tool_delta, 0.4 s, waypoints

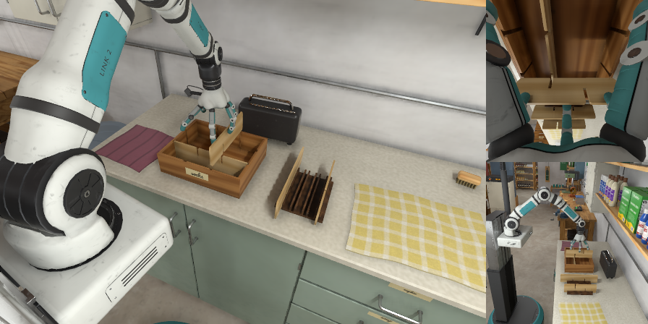R -75 545 835, 8 100 -3, 97 -8 21, 149, tips 0 -119 127, 112 -37 129, 49 69 148, -27 36 150, -80 -25 147. Base. Camera 717, 2 64 76, 100 -2 0

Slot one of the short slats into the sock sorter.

R500492535501503500485t500500500i500500500m497506499r509488497l495505499 B500500500
